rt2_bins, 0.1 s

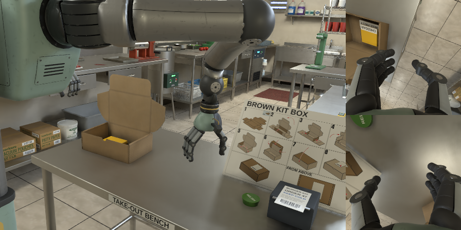R 449 -373 121, 0 1 -100, -75 66 0, 105, tips 0 -63 145, 23 60 147, 0 60 147, -23 60 147. L 478 312 216, 3 -20 -98, -16 96 -21, 38, tips 0 29 145, 23 -27 146, 0 -27 147, -23 -27 147. Base. Camera -449 -743 546, 83 47 -30, 50 -86 5

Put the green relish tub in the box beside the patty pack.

0 126 104 124 128 128 139 41 128 128 128 128 128 128 128 128 128 128 128 128 128 128 128 128 128 128 178 128 128 128 128 128 128 128 128 128 128 128 128 128 128 128
